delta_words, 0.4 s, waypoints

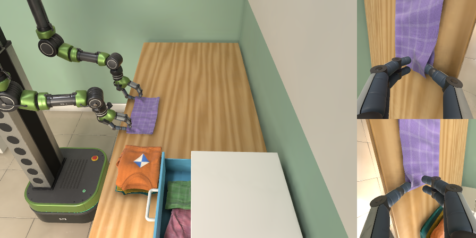R -274 952 992, 70 70 13, 71 -70 -3, 22, tips 0 -20 145, 12 19 146, -12 19 146. L -246 954 1240, 69 70 -17, -71 70 2, 22, tips 0 20 145, 12 -19 146, -12 -19 147. Base. Camera 1765, -1 67 74, 100 1 0

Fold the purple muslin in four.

R left 37 up 9 near 10 open 1t500500500i500501500m500500500 L left 36 up 14 away 14 tipaway 0 close 1t500500500i500500500m500500500 B500500500
